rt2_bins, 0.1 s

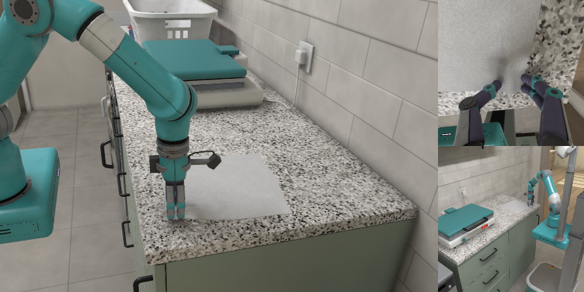R 420 -186 279, 0 0 -100, -11 -99 0, 29, tips 0 -22 122, 10 22 123, -10 22 123. Camera 308 -814 747, 27 85 -46, 96 -28 4

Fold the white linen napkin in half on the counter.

0 128 129 128 128 128 128 203 128 129 128 128 127 128 128 127 128
